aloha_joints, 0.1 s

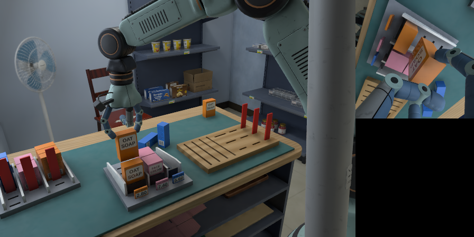R joints -34 20 85 -6 66 39, 431 283 1050, 1 0 -100, 100 -7 1, 57, tips 0 29 102, 35 19 147, -35 20 147. Torso joints 247. Base. Camera -195 536 1378, 76 -52 -40, -57 -82 -3
[-0.588, 0.351, 1.489, -0.097, 1.160, 0.686, 0.40, 0.000, 0.029, 0.102, 0.035, 0.019, 0.147, -0.035, 0.020, 0.147, 0.247, 0.000, 0.000, 0.000]

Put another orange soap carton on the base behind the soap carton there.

[-0.593, 0.373, 1.523, -0.097, 1.108, 0.689, 0.30, 0.000, 0.029, 0.102, 0.032, 0.019, 0.147, -0.032, 0.019, 0.147, 0.247, 0.000, 0.000, 0.000]
